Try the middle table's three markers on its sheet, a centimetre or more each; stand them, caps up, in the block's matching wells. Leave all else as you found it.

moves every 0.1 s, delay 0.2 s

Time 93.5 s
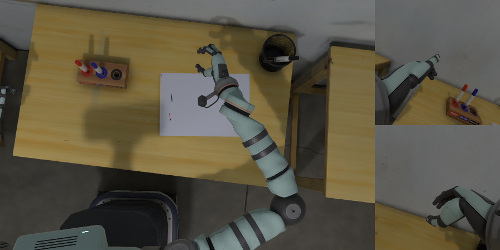C585 R513795320448578535519470594026t513521604i520559605m505559605e562772214 L379797292582537544544509411000t554420567i519432589m504429593e308808198

R564500499499497477500i500501500
R564500499499497477500m500501500
R564501498499497476500
R562502498499497476500
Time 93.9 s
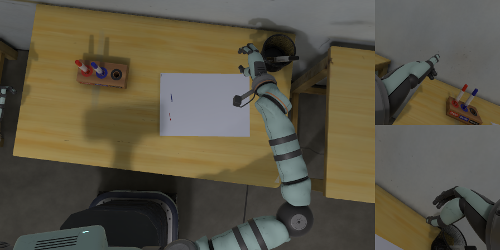C585 R539796320472591532506468595031t513517605i520561606m505561605e563769211 L379797292582537544544509411000t554420567i519432589m504429593e308808198

R557504499499497479500
R549507501499498482500
R531513503500499488500
R513517504500499494500
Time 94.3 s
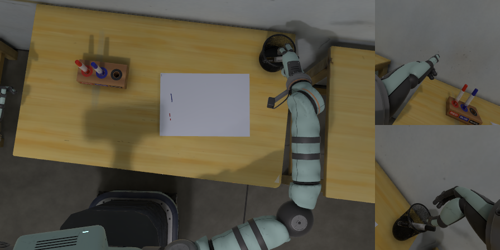C585 R567797320502595530491471595032t513517605i520562606m505562605e563770212 L379797292582537544544509411000t554420567i519432589m504429593e308808198

R503511503
R500502501
hold
hold
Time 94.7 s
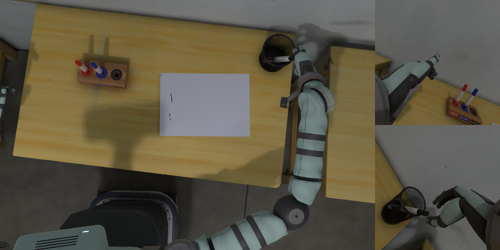C585 R577803321512595529486472595032t513517605i520562606m505562605e562774215 L379797292582537544544509411000t554420567i519432589m504429593e308808198

hold
R499499499
R498499499
R497498499
R498498499
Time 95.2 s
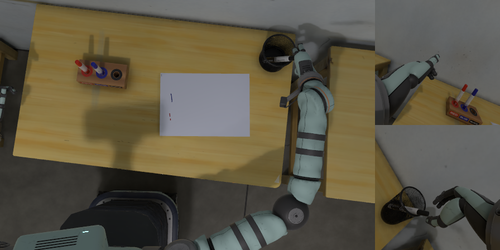C585 R576804321512595529486472595032t513517605i520562606m505562605e562774215 L379797292582537544544509411000t554420567i519432589m504429593e308808198

hold
hold
R499504502499500501500
R500510505
R501513505499500501500
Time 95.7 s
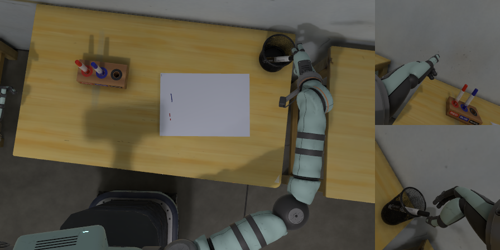C585 R576804321512595529486472595032t513517605i520562606m505562605e562774215 L379797292582537544544509411000t554420567i519432589m504429593e308808198

R501515505
R501514504
R500512503
R500506501
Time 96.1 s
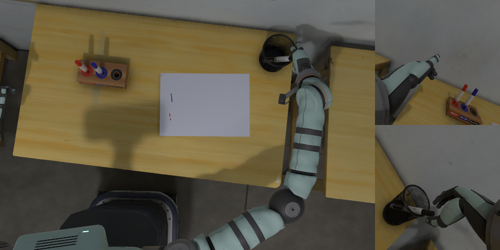C585 R576810324510595528486474595032t513517605i520562606m505562605e559777219 L379797292582537544544509411000t554420567i519432589m504429593e308808198

R500501499
hold
hold
hold
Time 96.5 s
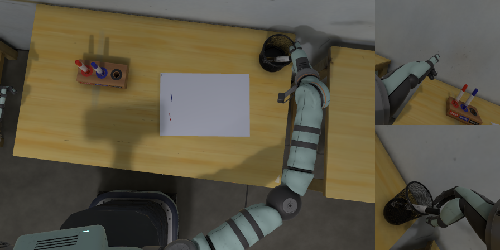C585 R577814325510595528486474595032t513517605i520562606m505562605e558780220 L379797292582537544544509411000t554420567i519432589m504429593e308808198

hold
Rt500506500i500494500m500495500
hold
Rt500506500i500494500m500495500
Rt500505500i500494500m500495500
Rt500505500i500494500m500495500
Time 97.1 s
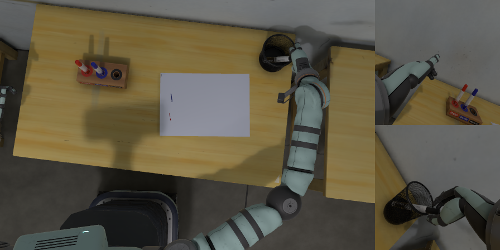C585 R577814325510595528486474595023t513522605i520557606m505558605e558780220 L379797292582537544544509411000t554420567i519432589m504429593e308808198

Rt500505500i500493500m500494500
Rt500505500i500493500m500494500
Rt500505500m500494500
Rt500501499i500499499
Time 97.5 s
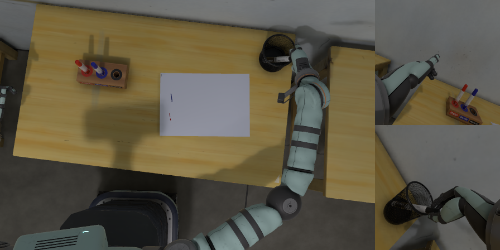C585 R577814325510595528486474595010t513528605i520549606m505551606e558780220 L379797292582537544544509411000t554420567i519432589m504429593e308808198

Rt500508497i499494498m500497498
Rt501516494i498492496m500495496
Rt501515495i498492497
R501493498
